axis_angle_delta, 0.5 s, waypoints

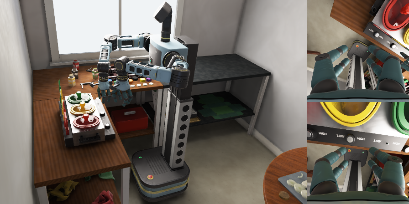R 463 9 150, 1 1 -100, 14 -99 -1, 51, tips 19 -34 131, 19 33 131, -19 34 131, -19 -33 131. L 419 284 277, 0 -1 -100, 50 -87 1, 45, tips 18 31 131, 19 -31 131, -19 -30 131, -19 30 131. Base. Camera 775 1530 1013, -35 -80 -49, -93 37 6

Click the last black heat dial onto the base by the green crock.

right position: -1.1 -19.4 0.2; rotation: -0.02 0.01 1.00 36.9; gripper: 5.1; thumb: 0.0 0.0 0.0; index: 0.0 0.0 0.0; middle: 0.0 0.0 0.0; ring: 0.0 -0.1 0.0
left position: 0.0 -0.1 0.0; rotation: 1.00 -0.05 -0.02 0.1; gripper: 4.6; thumb: 0.0 0.1 0.0; index: 0.0 0.0 0.0; middle: 0.0 0.0 0.0; ring: 0.0 0.0 0.0
